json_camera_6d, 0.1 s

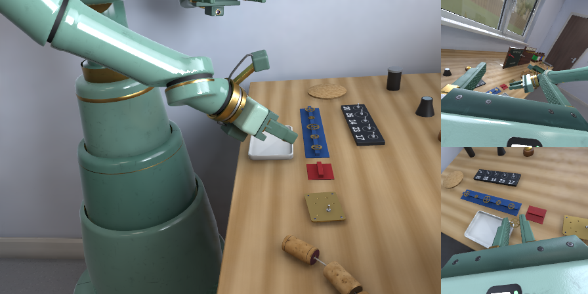R 113 -25 722, 77 35 54, 40 40 -82, 21. L 33 -305 835, 49 37 -79, -87 18 -45, 110. Camera 401, -10 -87 -48
{"right": {"position": [0.113, -0.025, 0.722], "rotation": [0.500, -0.850, -0.164, 0.404, 0.396, -0.824], "gripper": 0.021}, "left": {"position": [0.033, -0.305, 0.835], "rotation": [0.025, -0.913, -0.407, -0.874, 0.177, -0.453], "gripper": 0.110}}

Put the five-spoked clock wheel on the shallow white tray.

{"right": {"position": [0.103, -0.037, 0.762], "rotation": [0.461, -0.882, -0.094, 0.532, 0.359, -0.767], "gripper": 0.018}, "left": {"position": [0.033, -0.305, 0.835], "rotation": [0.026, -0.913, -0.407, -0.874, 0.177, -0.453], "gripper": 0.110}}
